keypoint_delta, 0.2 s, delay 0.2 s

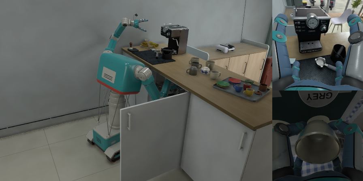R 439 1065 2235, 41 82 39, 18 -50 85, 57, tips 0 -35 123, 35 0 123, 0 35 123, -36 0 123. L 104 447 2501, 96 14 22, 25 -75 -61, 126, tips 0 73 123, 73 0 123, 0 -73 123, -73 0 123. Base. Camera 1618, 1 43 90, 100 -3 0

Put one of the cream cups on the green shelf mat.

R499499500504493512498507487t500515495i480495494m500482495r520495494 L499499499499500500499500500i500500500 B514499512
